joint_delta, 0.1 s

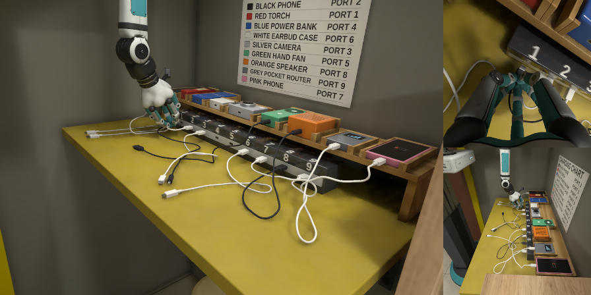R joints -20 69 114 11 -34 124, 524 145 37, 50 8 -86, -33 -90 -27, 8, tips 0 -12 147, 9 -3 145, 7 10 146, -5 9 146, -11 -5 146. Torso joints 964. Base. Camera 27 -681 300, 62 71 -34, 77 -64 5

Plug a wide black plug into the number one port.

R496497500514501489492t500504498i498501499m497497498r501496498l503502498
